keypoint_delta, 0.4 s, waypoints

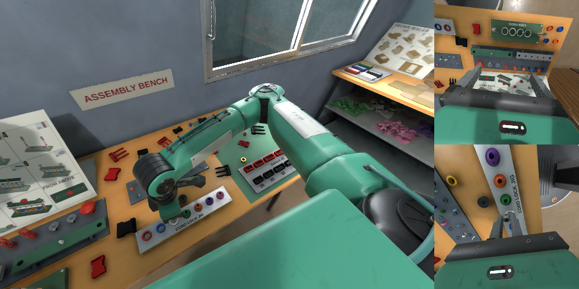R -129 509 190, 0 100 0, 41 0 -91, 17. L -502 284 55, 1 100 -1, -91 0 -42, 110. Base. Camera 569, 0 74 68, 100 0 0

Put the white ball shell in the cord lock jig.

R493511488500500494500500505 L501500500499499501499500501 B500500500
